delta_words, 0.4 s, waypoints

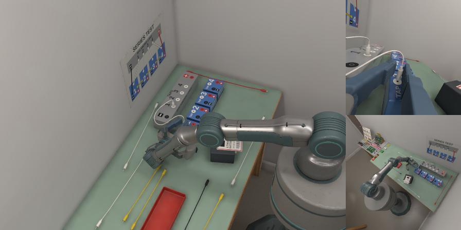R -34 1354 1141, 59 1 81, 81 0 -59, 18. Camera 1447, -5 75 66, 100 7 0

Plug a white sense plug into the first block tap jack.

R right 7 up 4 away 7 tipnear 19 tipleft 14
